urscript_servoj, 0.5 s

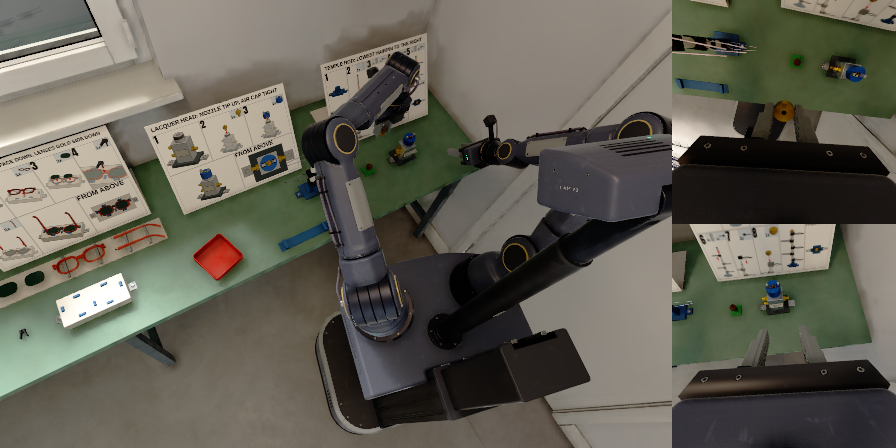R joints 5 16 -4 131 2 -8 150, 470 -231 966, 65 14 -75, 21 -98 0, 41. L joints -5 56 42 67 130 -84 67, 546 4 1017, 1 0 -100, 30 -95 1, 26. Torso joints 537. Base. Camera -143 440 1949, 40 -21 -89, -26 -96 11
servoj([0.0904, 0.2831, -0.0706, 2.2797, 0.0326, -0.1480, 2.6124]) # right
rq_move(160) # right
servoj([-0.0948, 0.9813, 0.7254, 1.1680, 2.2647, -1.4581, 1.1671]) # left
rq_move(194) # left
set_torso([0.537])
set_base([0.000, 0.000, 0.0000])

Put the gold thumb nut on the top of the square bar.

servoj([0.0895, 0.2832, -0.0715, 2.2795, 0.0332, -0.1480, 2.6120]) # right
servoj([-0.0694, 0.8494, 0.6949, 1.1284, 2.3603, -1.5549, 1.4324]) # left
rq_move(254) # left
set_base([0.000, 0.000, 0.0002])
